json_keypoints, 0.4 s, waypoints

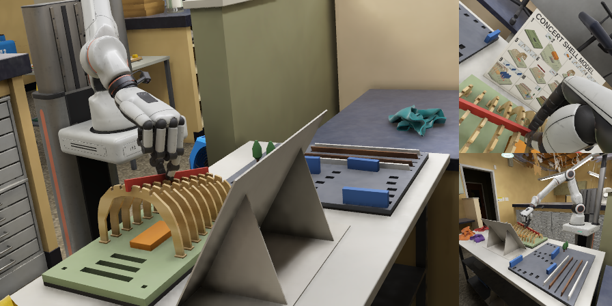R 574 -279 158, 7 -12 -99, 99 10 6, 0, tips 22 56 177, 23 78 178, 9 64 89, -14 61 79, -31 60 72. Base. Camera 1502 -1082 575, -64 70 -31, 76 65 -10
{"arm": {"points": [566.3, -264.1, 276.3, 564.5, -279.8, 157.0, 584.4, -277.8, 158.1], "thumb": [21.5, 56.2, 176.7], "index": [22.9, 78.4, 178.0], "middle": [9.4, 64.2, 88.8], "ring": [-14.1, 60.6, 79.2], "little": [-31.3, 59.7, 71.8]}, "base": [0.0, 0.0, 0.000]}

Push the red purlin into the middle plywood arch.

{"arm": {"points": [565.8, -264.5, 268.6, 564.1, -280.3, 149.2, 584.0, -278.2, 150.4], "thumb": [22.6, 66.2, 173.7], "index": [25.1, 69.1, 174.6], "middle": [9.3, 64.1, 88.5], "ring": [-14.3, 60.9, 78.8], "little": [-30.7, 59.6, 71.8]}, "base": [-0.1, -0.1, 0.000]}
